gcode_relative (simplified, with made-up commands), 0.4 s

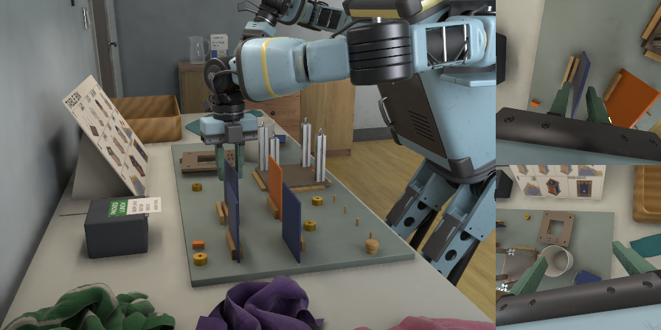R 446 -304 291, 54 17 -83, 30 -96 0, 110. L 571 188 113, 0 0 -100, -99 -13 -1, 28. Base. Camera 705 1114 449, -17 -93 -32, -98 19 -2

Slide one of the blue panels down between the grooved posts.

T2 G91 G1 X0.0 Y0.0 Z-0.2 A0.0 B0.0 C0.0 S0.1
